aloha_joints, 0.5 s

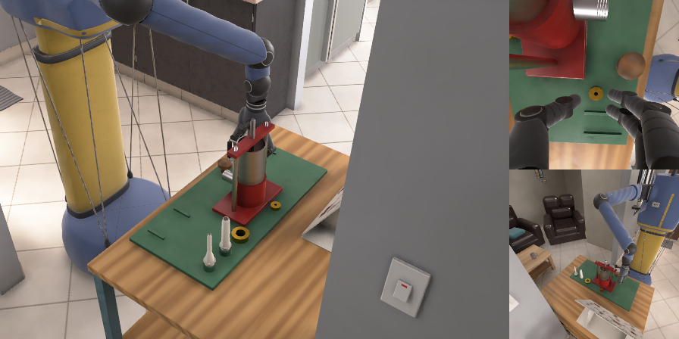R joints 94 19 -123 92 -59 2 -18, 775 -66 935, 0 0 -100, -100 0 0, 44, tips 0 -34 176, 15 33 178, -15 32 178. Torso joints 895. Base. Camera 1561 -1261 2030, -42 65 -63, 82 58 5
[1.639, 0.339, -2.140, 1.607, -1.029, 0.042, -0.311, 0.29, 0.000, -0.034, 0.176, 0.015, 0.033, 0.178, -0.015, 0.032, 0.178, 0.895, 0.000, 0.000, 0.000]

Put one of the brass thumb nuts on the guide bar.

[1.628, 0.339, -2.142, 1.604, -1.020, 0.029, -0.314, 0.29, 0.000, -0.034, 0.176, 0.015, 0.033, 0.178, -0.015, 0.033, 0.178, 0.895, 0.000, 0.000, 0.000]
